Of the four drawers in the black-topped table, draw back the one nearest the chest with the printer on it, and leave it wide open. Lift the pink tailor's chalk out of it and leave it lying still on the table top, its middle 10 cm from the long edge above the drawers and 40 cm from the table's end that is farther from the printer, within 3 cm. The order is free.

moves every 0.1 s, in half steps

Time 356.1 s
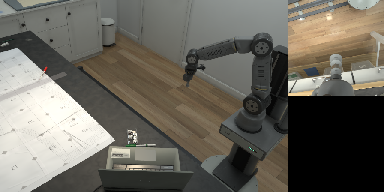C539 R576732564500600500568500427040e651646538

hold
B500499502
B500498506
B500495512
B500492518
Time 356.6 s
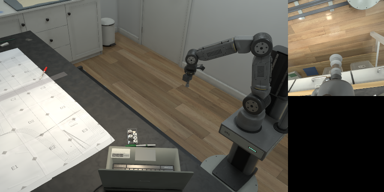C539 R575732563500600500569500427040e650646538

B500489524
B500487530
B499484536
B498481541
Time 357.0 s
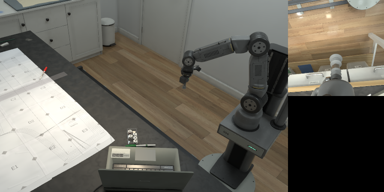C539 R569732558500600500575500434040e646646540

B498478546
B497475551
B494471556
B493468561
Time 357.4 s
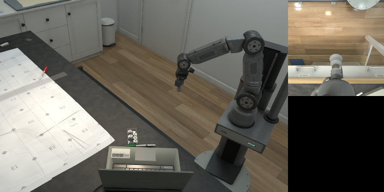C539 R560732550500600500585500447040e640646544

B491466564
B488464568
B486461572
B482459574
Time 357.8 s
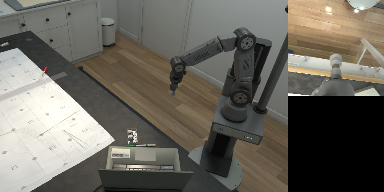C539 R551732540500600500594500466040e630646551

B478458577
B475457579
B471457581
B468458582
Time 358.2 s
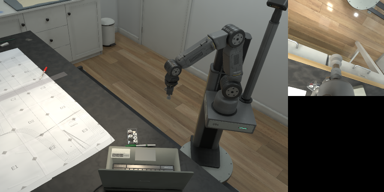C539 R545732532500600500599500489040e619646561

B465459584
B462462584
B459464584
B457467583
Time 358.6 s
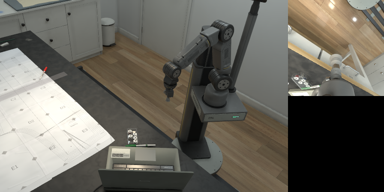C539 R544732527500600500599500515040e607646574

B456470583
B456474582
B456478580
B457481577
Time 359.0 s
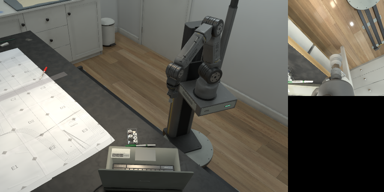C539 R548732526500600500592500539040e598646587

B458485575
B460489572
B462491569
B465494565
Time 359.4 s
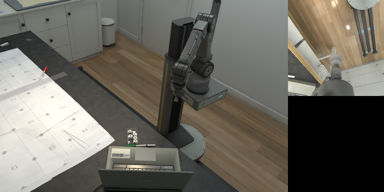C539 R555732528500600500582500557040e591646600

B468496561
B471498557
B474500553
B477500548
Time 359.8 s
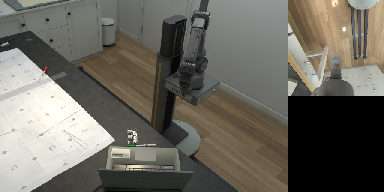C539 R565732533500600500569500572040e587646609

B481501542
B484502537
B486502532
B489502526
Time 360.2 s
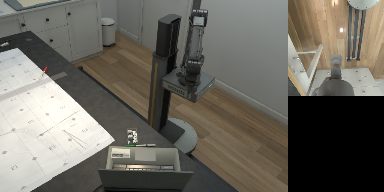C539 R573732536500600500560500580040e585646615

B492501519
B495501513
B497501508
hold
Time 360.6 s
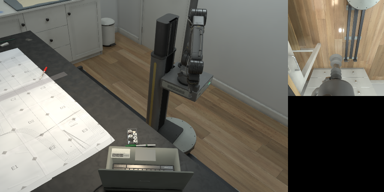C539 R576732538500600500556500583040e584646617

hold
hold
R498506495497500503500
R494512487491502505500
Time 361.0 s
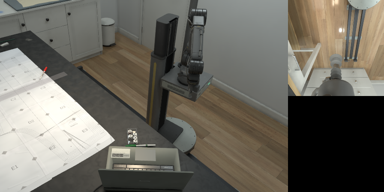C539 R575732537499600499556501583040e584646617

R491524479485504509500
R488534471481506514500
R485540464475506518500
R482544458472508521500
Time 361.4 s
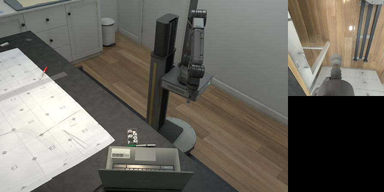C539 R573739531489598485559518579040e584647614

R483546456470508520500
R483548456470508520500
R482546458470508520500
R481546456470506520500
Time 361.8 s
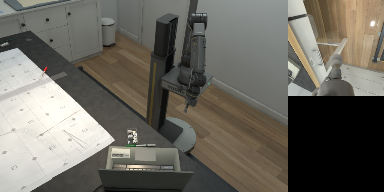C539 R569748523475591468559540570040e584650606

R481546456470506520500
R481546456470508520500
R481544456470508520500e537534435
R481544456469508522500e521540433
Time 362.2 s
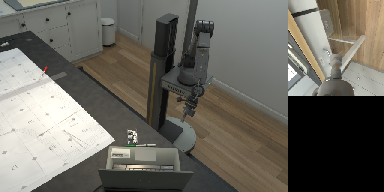C539 R565760512458576450553565554040e591656593

R479542455469508522500
R478542452469508522500
R476542452468508520500
R478540452468506520500
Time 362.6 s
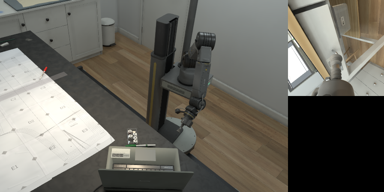C539 R560769504446558439546581537040e592667578

R476538453470506520500
R471536454470508520500
R469534453470508520500
R468530452470508520500
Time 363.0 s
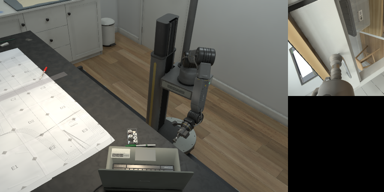C539 R554778492434531431532594512040e593684564

R465526453472508521500
R460522454472508521460
R460516454474506517500
R460512456479504515500
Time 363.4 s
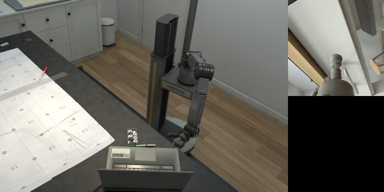C539 R546783481428507431518598490040e592703556

R463508463488502508500
R472504473
R479500483
R486500488
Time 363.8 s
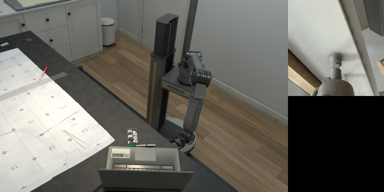C539 R539784475427500432514598485000e590710554

R494500493500500500500
hold
R496500494
hold
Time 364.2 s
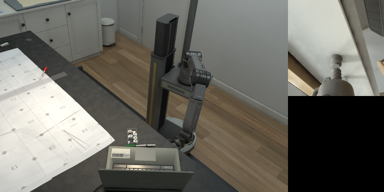C539 R539784474427500432514598485000e589711554

hold
R501500498
R507500505
R519500516
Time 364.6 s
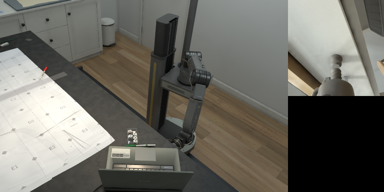C539 R539784474427500432514598485000e590711554

R533500531
R551500544
R562502555e529472508
R572502562e531472508
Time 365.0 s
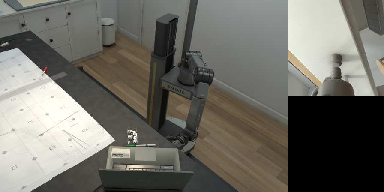C539 R546784482427500432514598484000e594706555

R577502566e533474509
R580502569
R580504569
R581504567
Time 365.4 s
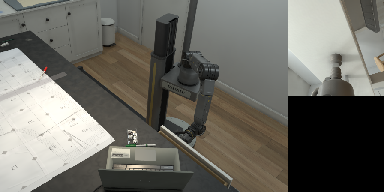C539 R560783495427500432514598484000e601701557

R581504567
R580502569
R582502570e539490511
R582502570e539494511
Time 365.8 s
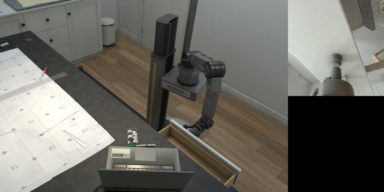C539 R573784507427500432514598484000e609698559

R580502569e540496512
R578502568e540496514
R576500568e540500514
R570500561
